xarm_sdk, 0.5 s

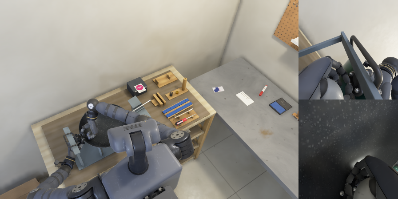R 528 110 168, -4 86 -51, -64 -42 -64, 0, tips 16 36 106, 19 54 108, 7 45 67, -10 41 59, -22 41 54. L 534 110 165, 0 -93 37, -100 1 1, 0, tips 18 -37 107, 19 -55 108, 7 -44 68, -10 -41 60, -22 -41 55. Base. Camera -295 183 1478, 52 -34 -78, -52 -85 2
right.set_servo_cartesian([527.7, 110.2, 168.4, -128.7, 34.7, -21.7])
right.set_gripper_position(0)
right.move_thumb(16.4, 35.5, 106.2)
right.move_index(18.9, 53.6, 107.6)
right.move_middle(6.7, 44.5, 66.6)
right.move_ring(-10.3, 41.1, 59.4)
right.move_little(-21.9, 40.7, 53.8)
left.set_servo_cartesian([533.9, 109.7, 164.5, 0.8, -68.3, 88.8])
left.set_gripper_position(0)
left.move_thumb(18.1, -36.7, 106.6)
left.move_index(19.1, -55.1, 108.2)
left.move_middle(6.7, -43.8, 68.1)
left.move_ring(-10.3, -40.8, 60.4)
left.move_little(-21.6, -40.5, 54.6)
base.move(0.0, 0.0, 0.0)

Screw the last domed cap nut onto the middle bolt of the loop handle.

right.set_servo_cartesian([529.0, 108.2, 166.7, -122.2, 9.8, -5.5])
right.move_thumb(16.8, 34.6, 106.2)
right.move_index(18.9, 54.6, 107.6)
right.move_middle(6.7, 44.5, 66.5)
right.move_ring(-10.5, 41.4, 59.4)
right.move_little(-21.6, 40.8, 53.7)
left.set_servo_cartesian([533.5, 109.2, 164.9, 0.7, -68.3, 88.9])
left.move_thumb(18.4, -39.0, 105.6)
left.move_index(19.5, -52.1, 106.9)
left.move_middle(6.7, -43.8, 68.2)
left.move_ring(-10.0, -40.5, 60.6)
left.move_little(-21.2, -40.5, 54.6)
